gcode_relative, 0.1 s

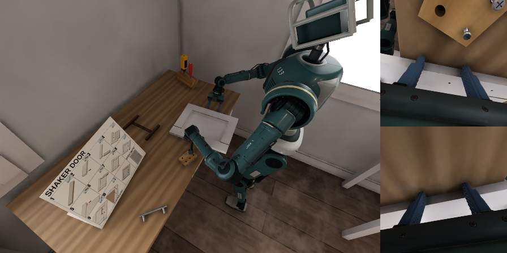R 432 -96 815, -4 36 -93, -100 -9 1, 67. L 402 233 818, 4 -37 -93, 100 9 1, 67. Base. Camera 137 825 1719, 30 -58 -75, -88 -48 2

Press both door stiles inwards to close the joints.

G4 P0
